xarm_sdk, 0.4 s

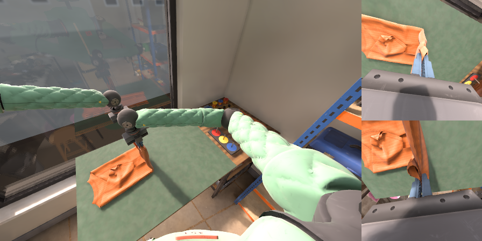R 602 120 291, 2 -4 -100, 46 -89 5, 4. L 778 214 293, 3 -6 -100, 46 -89 7, 4. Base. Head -12 43. Camera 149 -14 879, 71 -15 -69, -20 -98 0
right.set_servo_cartesian([602.3, 120.2, 291.5, 177.3, 0.0, 27.3])
right.set_gripper_position(30)
left.set_servo_cartesian([778.3, 213.9, 293.1, 176.2, 0.1, 27.3])
left.set_gripper_position(32)
base.move(0.0, 0.0, 0.0)
head.move(-11.6, 43.0)

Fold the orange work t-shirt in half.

right.set_servo_cartesian([581.3, 160.5, 291.9, 175.4, -0.1, 27.3])
right.set_gripper_position(6)
left.set_servo_cartesian([757.9, 253.8, 292.8, 174.6, 0.3, 27.7])
left.set_gripper_position(10)
head.move(-11.7, 43.0)
